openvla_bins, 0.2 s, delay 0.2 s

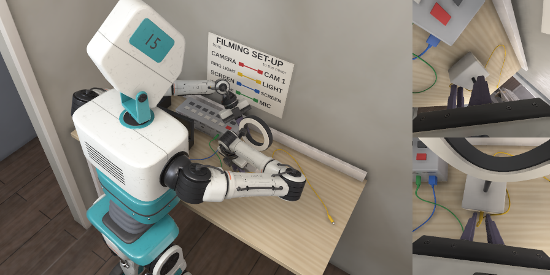R 138 137 1551, 22 48 85, 71 52 -47, 26. L 188 5 1580, 48 84 27, 87 -49 0, 0. Base. Camera 2049, 2 -69 -72

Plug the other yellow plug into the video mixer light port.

125 115 109 128 128 128 51 128 128 128 128 128 128 0 128 128 128
